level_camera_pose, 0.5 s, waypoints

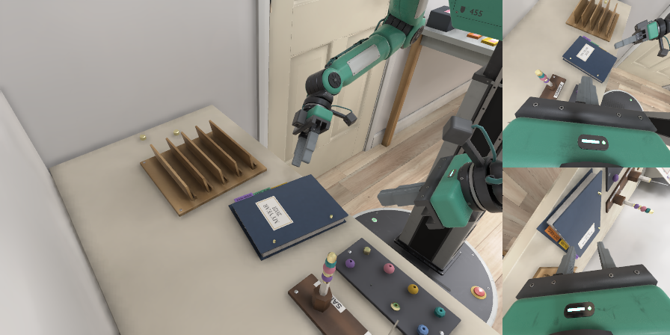R 109 528 606, -32 52 -80, 30 -74 -60, 43. L 208 396 360, -58 67 47, 63 0 77, 0. Base. Camera 617, -1 67 74, 100 2 0
R527632402468552420530426440043 L552599340442567547563500577000 B500500500

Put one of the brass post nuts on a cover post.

R520619409462551423505418443043
